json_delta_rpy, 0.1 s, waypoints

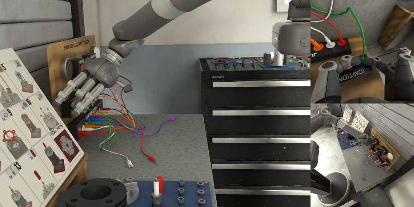R 729 213 146, 49 41 -77, -18 91 37, 3, tips 0 -15 158, 30 108 171, 0 11 159, -30 96 176. Base. Camera 274 1131 411, 22 -94 -24, -97 -22 -3

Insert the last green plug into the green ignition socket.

{"arm": {"position": {"x": 6.6, "y": 0.6, "z": 2.8}, "rotation": {"roll": 0.2, "pitch": -0.5, "yaw": -0.2}, "grip": 0.00, "thumb": {"thumb_x": 0.0, "thumb_y": 21.7, "thumb_z": -15.4}, "index": {"index_x": 0.0, "index_y": 0.4, "index_z": -0.1}, "middle": {"middle_x": 0.0, "middle_y": -32.9, "middle_z": -26.0}, "ring": {"ring_x": 0.0, "ring_y": -0.4, "ring_z": -0.1}}, "base": {"forward": 0.2, "left": 0.0, "turn_left": 0.0}}
